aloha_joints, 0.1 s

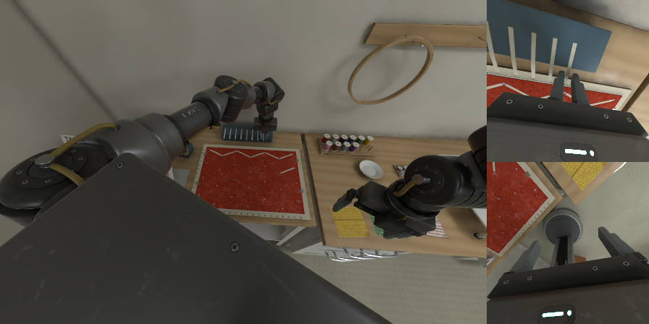R joints 107 24 -93 141 -80 12 -151, 354 -155 1108, 0 0 -100, 0 -100 0, 110. L joints 78 10 -110 30 -63 10 144, 684 264 868, 9 0 -100, 46 -88 4, 15. Torso joints 836. Base. Head 32 56. Camera 110 38 1520, 47 30 -83, 53 -85 0
[1.355, 0.172, -1.926, 0.524, -1.099, 0.180, 2.506, 0.13, 1.868, 0.410, -1.627, 2.467, -1.394, 0.216, -2.644, 1.00, 0.836, 0.000, 0.000, 0.000, 0.558, 0.978]

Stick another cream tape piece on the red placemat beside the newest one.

[1.343, 0.169, -1.927, 0.515, -1.086, 0.173, 2.504, 0.12, 1.868, 0.409, -1.627, 2.468, -1.393, 0.216, -2.642, 1.00, 0.836, 0.000, 0.000, 0.000, 0.557, 0.978]
